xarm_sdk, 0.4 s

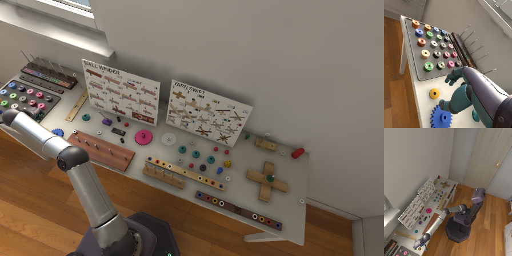R 400 689 82, -1 -1 -100, 73 68 -1, 46, tips 15 16 124, 24 78 125, 6 78 125, -10 40 66, -22 39 60. Base. Camera 117 -161 1058, 50 9 -86, 33 -94 10
arm.set_servo_cartesian([399.6, 689.1, 82.4, -179.2, 0.3, 132.8])
arm.set_gripper_position(411)
arm.move_thumb(14.9, 16.4, 124.3)
arm.move_index(23.6, 77.8, 125.4)
arm.move_middle(5.9, 77.8, 125.3)
arm.move_ring(-9.8, 40.0, 66.2)
arm.move_little(-21.5, 39.1, 60.0)
base.move(0.0, 0.0, 0.0)

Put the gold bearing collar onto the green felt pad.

arm.set_servo_cartesian([398.8, 695.9, 55.2, -179.8, 0.2, 133.1])
arm.set_gripper_position(414)
arm.move_thumb(15.0, 16.6, 124.3)
arm.move_index(23.6, 78.3, 125.2)
arm.move_middle(5.8, 77.6, 125.3)
arm.move_ring(-9.8, 40.0, 66.3)
arm.move_little(-21.3, 39.1, 60.1)
base.move(0.0, -0.1, 0.0)
